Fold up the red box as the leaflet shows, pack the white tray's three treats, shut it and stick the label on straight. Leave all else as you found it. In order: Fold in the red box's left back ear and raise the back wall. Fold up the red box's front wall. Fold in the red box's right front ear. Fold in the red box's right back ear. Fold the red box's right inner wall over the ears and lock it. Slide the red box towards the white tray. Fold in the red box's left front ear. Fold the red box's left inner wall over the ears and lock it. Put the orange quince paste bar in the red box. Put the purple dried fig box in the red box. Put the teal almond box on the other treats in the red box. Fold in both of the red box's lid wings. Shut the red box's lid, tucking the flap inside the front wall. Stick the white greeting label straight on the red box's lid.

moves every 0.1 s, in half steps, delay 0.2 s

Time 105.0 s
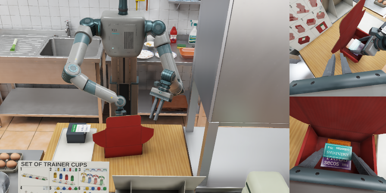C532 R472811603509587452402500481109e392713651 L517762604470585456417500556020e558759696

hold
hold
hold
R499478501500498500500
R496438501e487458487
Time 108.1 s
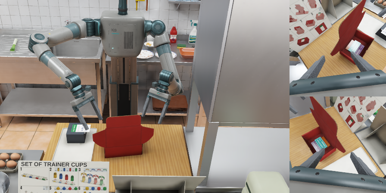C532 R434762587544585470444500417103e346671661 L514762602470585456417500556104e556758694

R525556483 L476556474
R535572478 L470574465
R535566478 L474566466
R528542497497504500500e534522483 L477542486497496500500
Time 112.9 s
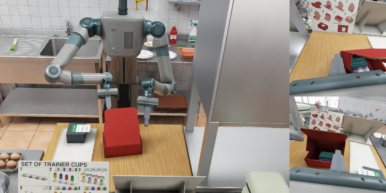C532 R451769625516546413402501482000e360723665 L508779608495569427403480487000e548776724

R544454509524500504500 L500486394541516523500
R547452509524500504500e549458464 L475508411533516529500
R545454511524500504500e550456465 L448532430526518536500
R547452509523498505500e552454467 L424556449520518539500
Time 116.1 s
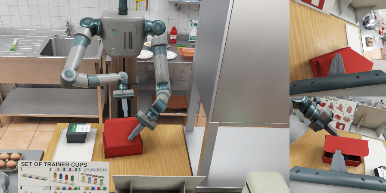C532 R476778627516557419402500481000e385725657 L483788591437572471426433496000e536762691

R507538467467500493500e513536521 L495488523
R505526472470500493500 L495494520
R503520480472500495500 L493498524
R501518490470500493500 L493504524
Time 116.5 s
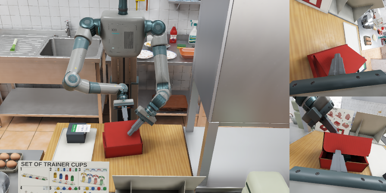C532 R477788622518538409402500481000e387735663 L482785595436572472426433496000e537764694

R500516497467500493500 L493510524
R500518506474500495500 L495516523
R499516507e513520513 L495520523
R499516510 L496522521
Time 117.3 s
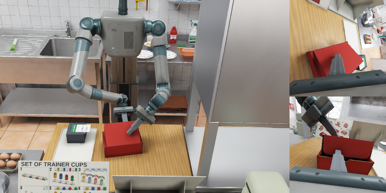C532 R477795622519517403402500481000e391744669 L480788601436571471426432497000e537767699

R468486561e459522528 L496540516
R472488546e464520526 L497538511501500499500
R483492526 L497534509
L499524507
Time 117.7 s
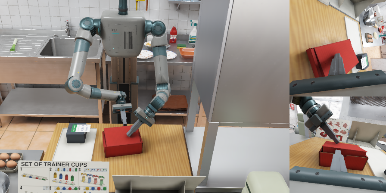C532 R474793631519518403402500481000e388747672 L480793603436571472426432497000e537769702

hold
hold
L500508503
hold
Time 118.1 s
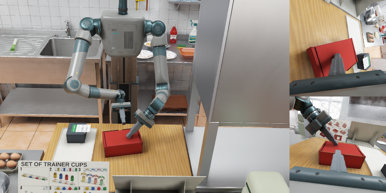C532 R472793632519517403402500481000e385749674 L480796604436571472426432496000e536770704

hold
R484502502507506513500 L501484504497508494500
R470506499513512524500 L501462504494518489500
R456506496517518534500 L504456501488528486500
R452506498518520537500 L504464499486534483500
R452506498519522538500e515490487 L504480499486536483500
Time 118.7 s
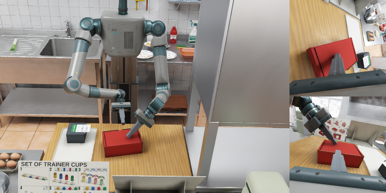C532 R470793632515521403401495484000e385748674 L480795604437573473425434500000e537769703

R452506498519522538500e521490487 L504486499484538482500
R452506498519522538500e521490487 L504490499484538482500
R449506498519522538500e521494490 L506492497484538482500
R450504499519522538500e520496494 L504492499484538482500
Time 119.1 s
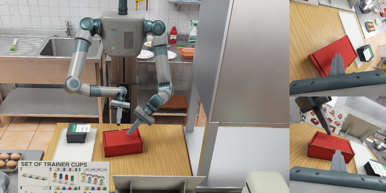C532 R463795631498533406403476493000e387747672 L480790603439577479421443521000e541765696

R452504501518522537500e514516511 L506494500484538482500
R455502501518522537500e501562559 L504494499483538483500
R455504501518522537530e495600603 L507496498484538482500
R449502501518522537500e502612630 L504494499484538482500
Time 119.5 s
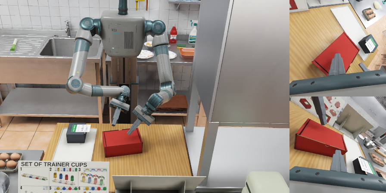C532 R454796631479540411411455501000e389747671 L481789603444581485422454543000e544760690

R446502501518522537500e518600628 L504494499484538482500
R445500502516522538500e534582617 L506494497484538482500
R446500501516522538500e547566601 L507496496484538482500
R448500502516520538500e554552585 L507494496484538482500
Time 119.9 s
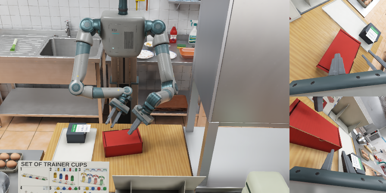C532 R447796630459544420422438505030e390763689 L482789602449586489430467563000e546755686

R451500502516520538500e559542571 L507496496484538482500
R451498502518520539500e560532558 L506494497484538482500
R451496502518520539500e560522547 L506496497484538482500
R452496504518520539500e560514536 L506494497483538483500
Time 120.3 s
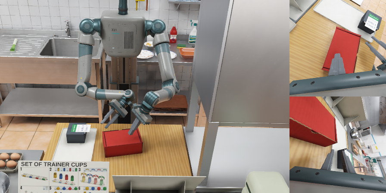C532 R438797630441541431438422506030e398773705 L484788601456590492443480580000e547751681

R455496504516520538500e558508529 L507496496483538483500
R455496504516520538500e557504522 L506494494483538483500
R455494504518520537500e553502515 L506494494484538482500
R466494503513514527500e538500506 L504494496488528486500
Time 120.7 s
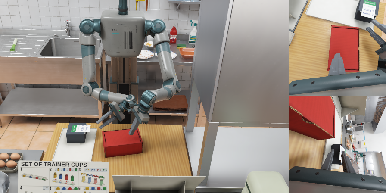C532 R430797630425533443458409503030e408776712 L485788600464593492461493592000e548747678

R483496503507508515500
hold
L499498504
hold
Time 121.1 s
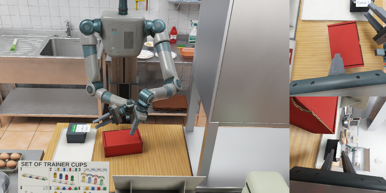C532 R425796631415524453474404498030e414776714 L486787599470595491478503597000e549744676

hold
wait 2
R496498501 L496498501
hold
R497498500
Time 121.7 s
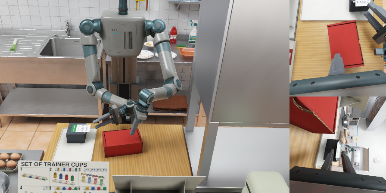C532 R425796631415523453474403499030e415776714 L486787599470595491478503598000e549744676

hold
hold
hold
R477504492e499504510
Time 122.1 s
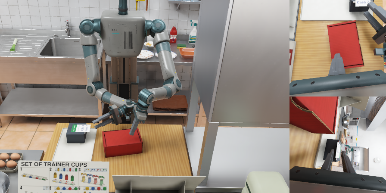C532 R424796630415523453474403499030e414776714 L485787599470595491478503598000e549744676

R456510482e498510523
R446514478e499512530
R454510481e505508527
R472506489e506504517
hold
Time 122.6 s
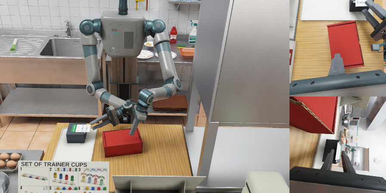C532 R419798628415523454474403499030e414777717 L485787599470595491478503598000e549744675

R494500500
hold
hold
R497498503500500500470
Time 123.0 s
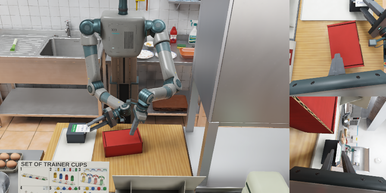C532 R416799626415523454474403499030e415778719 L486787599470595491478503598000e549744675

Re510500504
hold
hold
R500506503500500497500
Re514502508
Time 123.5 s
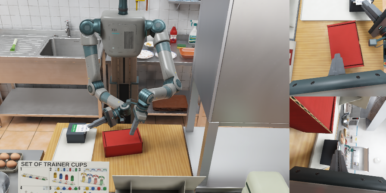C532 R415798626414522453475403499000e415778720 L485787599470595490478503598000e549744675

R500494503e521502515
R500472503e529502522
R501438501e536502523
R500404500e531498514
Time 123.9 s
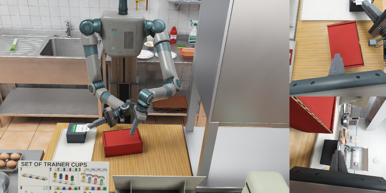C532 R416798626414522453476403499000e417778721 L485788599470595491478503598000e549744675

R503404503
R499436501
hold
hold
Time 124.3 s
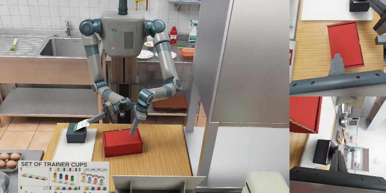C532 R416785626415524453474404499000e421779725 L485787599470595491478503598000e549744675

R497496503
hold
hold
hold
